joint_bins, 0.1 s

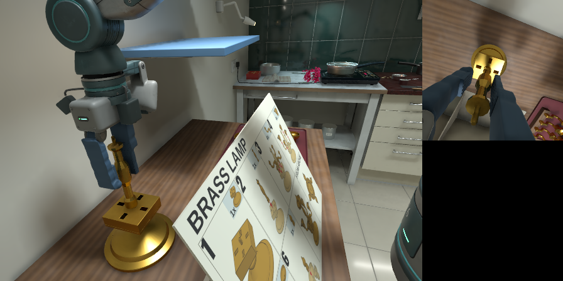R joints -28 50 66 0 64 -170, 645 326 178, 0 0 -100, 30 -95 0, 39. Torso joints 253. Base. Camera 300 524 412, 53 -72 -45, -82 -57 -5

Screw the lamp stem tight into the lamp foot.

128 128 128 128 128 128 0 128 128 128 128
